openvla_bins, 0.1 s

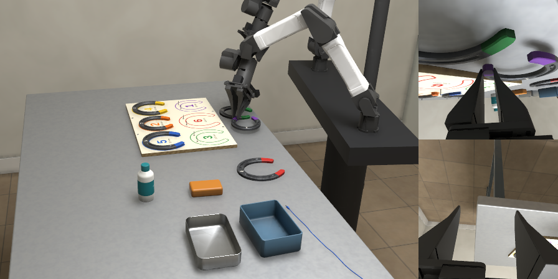R 190 -340 2234, -39 87 31, 28 43 -86, 75. L 93 -80 1881, -31 92 -23, 89 20 -41, 14. Camera 778, 2 -90 -44

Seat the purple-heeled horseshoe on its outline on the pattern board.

128 128 128 128 128 128 255 119 115 132 128 147 138 14
